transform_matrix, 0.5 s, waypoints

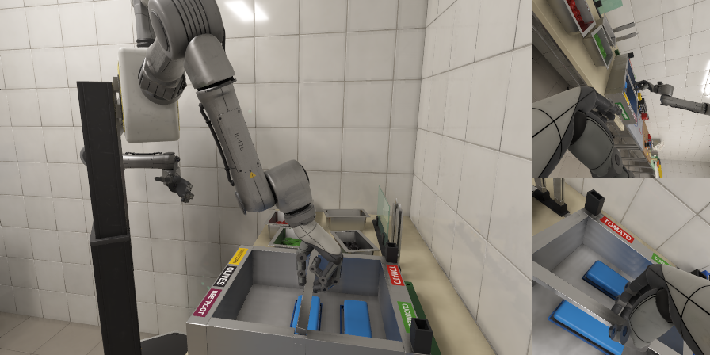R 287 -670 117, -20 17 -97, 78 -57 -26, 14, tips 16 32 134, 25 62 135, 7 63 134, -11 46 60. L 98 -16 214, -55 -80 24, -68 59 43, 104, tips 9 10 133, 25 -112 135, 6 -113 135, -11 -113 131. Base. Camera -68 -1235 490, 39 90 -21, 91 -41 -1
right matrix: 0.596 0.779 -0.196 0.287 0.803 -0.571 0.173 -0.670 0.023 -0.260 -0.965 0.117; gripper: 0.014; thumb: 0.016 0.032 0.134; index: 0.025 0.062 0.135; middle: 0.007 0.063 0.134; ring: -0.011 0.046 0.060
left matrix: 0.487 -0.681 -0.547 0.098 -0.076 0.591 -0.803 -0.016 0.870 0.433 0.236 0.214; gripper: 0.104; thumb: 0.009 0.010 0.133; index: 0.025 -0.112 0.135; middle: 0.006 -0.113 0.135; ring: -0.011 -0.113 0.131
base: 0.000 0.000 0.000

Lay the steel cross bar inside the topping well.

right matrix: 0.592 0.803 -0.065 0.284 0.805 -0.586 0.094 -0.667 0.037 -0.108 -0.993 0.109; gripper: 0.000; thumb: 0.014 0.054 0.127; index: 0.023 0.053 0.131; middle: 0.006 0.056 0.131; ring: -0.011 0.045 0.061
left matrix: 0.488 -0.681 -0.547 0.098 -0.076 0.591 -0.803 -0.017 0.870 0.433 0.236 0.214
base: 0.000 0.000 0.001
